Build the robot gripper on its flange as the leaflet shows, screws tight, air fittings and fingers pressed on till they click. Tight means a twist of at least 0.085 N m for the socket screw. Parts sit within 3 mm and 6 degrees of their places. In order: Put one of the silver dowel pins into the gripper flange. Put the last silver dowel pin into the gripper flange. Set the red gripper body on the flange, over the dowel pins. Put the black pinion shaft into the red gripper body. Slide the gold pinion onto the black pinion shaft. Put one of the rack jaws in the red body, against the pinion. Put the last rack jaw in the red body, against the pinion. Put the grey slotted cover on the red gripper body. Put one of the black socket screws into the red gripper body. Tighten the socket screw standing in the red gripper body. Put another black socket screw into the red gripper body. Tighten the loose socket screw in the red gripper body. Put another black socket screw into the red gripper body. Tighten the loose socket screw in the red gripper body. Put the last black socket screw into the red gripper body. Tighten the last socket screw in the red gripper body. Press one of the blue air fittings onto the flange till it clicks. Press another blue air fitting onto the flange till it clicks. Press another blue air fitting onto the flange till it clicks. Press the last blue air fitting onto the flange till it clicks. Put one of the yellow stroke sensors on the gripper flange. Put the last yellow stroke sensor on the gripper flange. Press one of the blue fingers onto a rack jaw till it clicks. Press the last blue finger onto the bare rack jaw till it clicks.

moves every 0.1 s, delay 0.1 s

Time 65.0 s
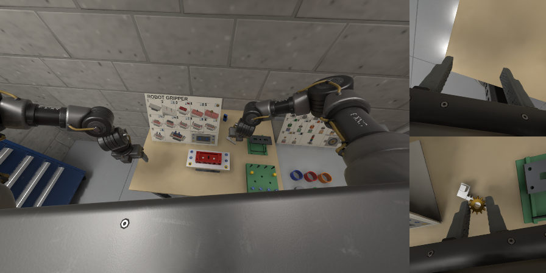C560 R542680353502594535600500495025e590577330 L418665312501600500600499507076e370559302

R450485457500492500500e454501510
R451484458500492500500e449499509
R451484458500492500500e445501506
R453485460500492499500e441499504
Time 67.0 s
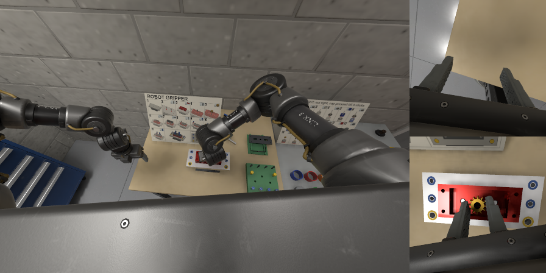C560 R506674322494593535599500517025e551579332 L418665312501600500600499507076e370559302

hold
hold
hold
R500503500
R500507500
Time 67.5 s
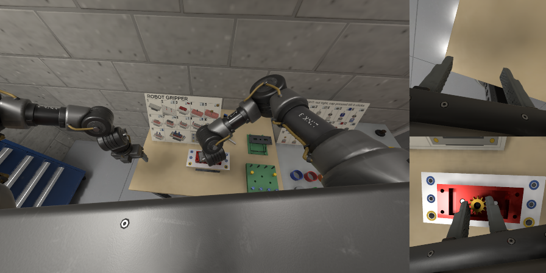C560 R506674322494593536599500517025e551579332 L418665312501600500600499507076e369559302

R501511500
R501511500
R501510500
R500506500
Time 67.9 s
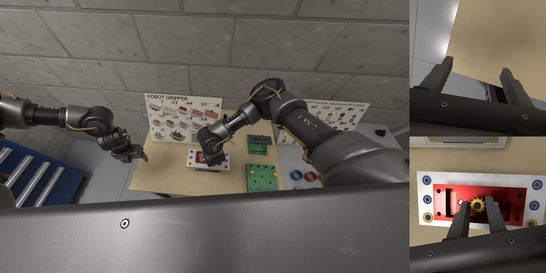C560 R506678322494593535599500517025e552582331 L418665312501600500600499507076e369559302

R500503500
hold
hold
R500502499500500500510
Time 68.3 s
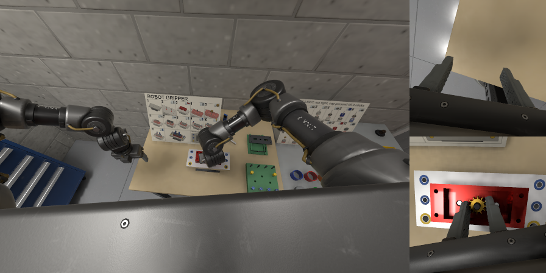C560 R506679322494593536599500517025e552583331 L418665312501600500600499507076e370559302

R500502499500500500506
hold
hold
R500496500
R500488500
